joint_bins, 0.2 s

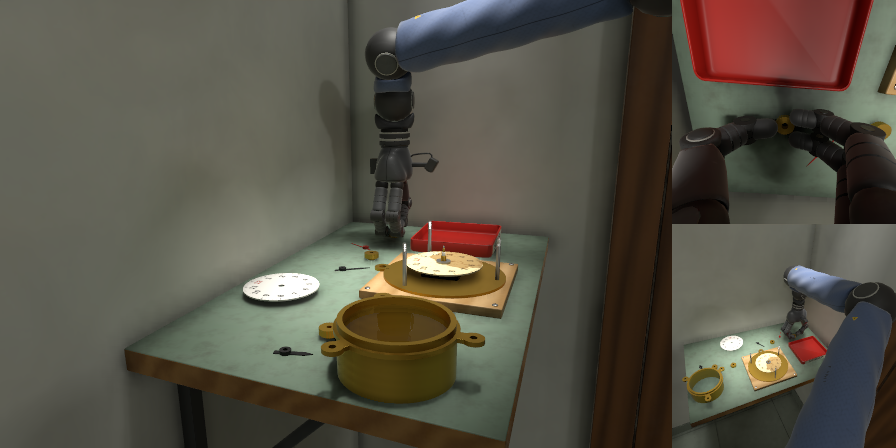R joints 112 11 -120 68 -74 29 7, 942 -58 16, -1 0 -100, -74 67 1, 13, tips 0 -19 159, 15 16 160, -15 17 161. Torso joints 450. Base. Camera 41 374 279, 92 -31 -23, -33 -94 -3

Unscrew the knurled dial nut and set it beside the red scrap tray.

130 127 121 131 136 131 136 0 128 128 128 128 128 128 128 128 128 127 128 128 128
